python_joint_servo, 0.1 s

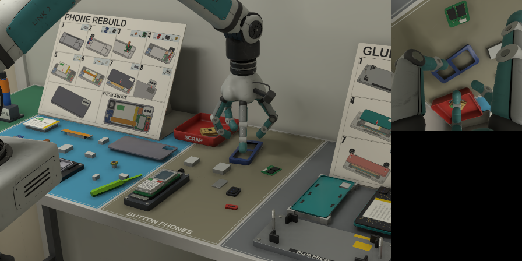R joints 27 50 76 0 54 -116, 634 -296 55, -1 1 -100, 3 100 1, 60, tips 0 -38 139, 110 -35 132, 22 31 140, -23 31 139, -112 -36 130. Torso joints 652. Base. Camera -682 -700 644, 86 34 -39, 35 -93 -4
arm.servo_j([0.478, 0.877, 1.326, 0.004, 0.946, -2.018])
arm.gripper.move(0.060)
arm.move_thumb(0.000, -0.038, 0.139)
arm.move_index(0.110, -0.035, 0.132)
arm.move_middle(0.022, 0.031, 0.140)
arm.move_ring(-0.023, 0.031, 0.139)
arm.move_little(-0.112, -0.036, 0.130)
torso.move(0.652)
base.move(0.000, 0.000, 0.000)

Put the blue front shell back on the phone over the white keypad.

arm.servo_j([0.478, 0.904, 1.319, 0.004, 0.916, -2.024])
arm.move_index(0.114, -0.037, 0.128)
arm.move_little(-0.114, -0.037, 0.128)
